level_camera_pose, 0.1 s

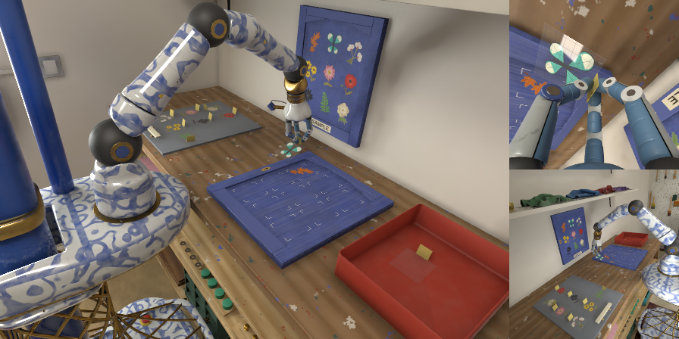R 168 509 1019, 16 98 11, 80 -19 57, 0, tips 0 -9 147, 5 4 147, -7 5 146. Base. Camera 593, 2 53 85, 100 -3 0
R542627505516598511580481557000t500500500i500500500m500500500 B500500500

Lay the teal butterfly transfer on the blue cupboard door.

R539624503517598512580479557000t500507496i493495496m506496496 B497447502
